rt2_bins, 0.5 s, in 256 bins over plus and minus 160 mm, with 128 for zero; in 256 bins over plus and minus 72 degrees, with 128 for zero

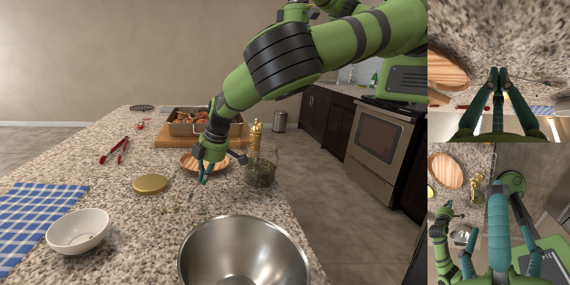R 414 1 404, 0 0 -100, 0 -100 0, 102. L 462 372 47, 25 5 -97, -82 54 -19, 6. Camera 17 795 403, 65 -67 -36, -72 -69 1

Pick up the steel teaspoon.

0 128 128 128 128 128 128 0 129 128 116 132 98 130 255
